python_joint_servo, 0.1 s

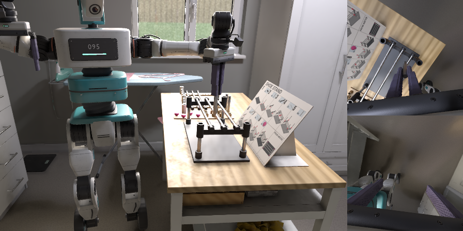R joints 140 70 -95 129 131 -110 66, 261 -280 365, 0 0 -100, 0 -100 0, 128. L joints 89 67 -63 84 87 -115 47, 457 458 287, 0 0 -100, 50 -87 0, 14. Torso joints 390. Base. Camera 1326 73 553, -90 22 -36, 23 97 2
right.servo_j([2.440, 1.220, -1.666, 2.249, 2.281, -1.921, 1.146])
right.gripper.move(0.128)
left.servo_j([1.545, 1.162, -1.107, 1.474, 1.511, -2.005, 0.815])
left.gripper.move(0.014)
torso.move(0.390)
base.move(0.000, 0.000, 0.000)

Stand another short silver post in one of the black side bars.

right.servo_j([2.439, 1.219, -1.667, 2.247, 2.280, -1.920, 1.145])
left.servo_j([1.546, 1.160, -1.107, 1.470, 1.510, -2.007, 0.813])
left.gripper.move(0.000)
base.move(0.055, 0.002, 0.079)
